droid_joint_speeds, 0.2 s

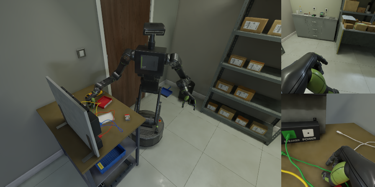R joints -12 27 20 104 15 -54 66, 435 -477 15, 47 24 -85, 46 -89 0, 9, tips 16 29 124, 15 64 125, 6 44 74, -10 40 66, -22 39 59. L joints -26 31 13 143 -8 -84 108, 351 397 140, 66 -7 -75, -11 -99 0, 54, tips 15 0 125, 15 -94 126, 7 -44 74, -10 -40 66, -21 -39 59. Torso joints 458. Base. Camera 1267 158 909, -79 -15 -60, -21 98 3

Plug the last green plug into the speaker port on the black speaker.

[0.00, 0.00, 0.00, -0.01, 0.00, 0.00, 0.00, 0.92, 0.000, 0.015, -0.001, 0.002, -0.010, -0.001, 0.000, 0.000, 0.000, 0.000, 0.000, 0.000, 0.000, 0.000, 0.000, 0.01, 0.00, -0.01, 0.00, 0.00, 0.00, 0.00, 0.43, 0.000, 0.000, 0.000, 0.000, 0.000, 0.000, 0.000, 0.000, 0.000, 0.000, 0.000, 0.000, 0.000, 0.000, 0.000, 0.000, 0.000, 0.000, 0.00]
